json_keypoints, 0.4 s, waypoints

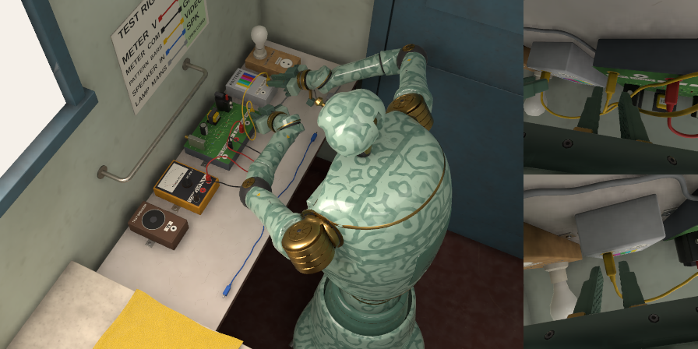R 635 -355 78, 89 16 -43, -17 98 0, 22. L 591 -205 80, 83 -26 -50, 30 95 0, 22. Base. Camera -267 835 1684, 36 -44 -82, -80 -60 -3
{"right": {"points": [528.0, -373.9, 129.7, 638.4, -375.5, 78.2, 631.2, -334.3, 78.4]}, "left": {"points": [491.7, -174.1, 139.9, 597.0, -185.5, 79.9, 584.4, -225.4, 79.8]}, "base": [0.0, 0.0, 0.000]}

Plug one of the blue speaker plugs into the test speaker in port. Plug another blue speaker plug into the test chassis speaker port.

{"right": {"points": [485.2, -373.8, 153.4, 594.6, -383.0, 100.7, 587.8, -342.0, 95.9]}, "left": {"points": [427.3, -137.3, 170.5, 535.7, -133.1, 115.2, 519.4, -166.9, 96.6]}}
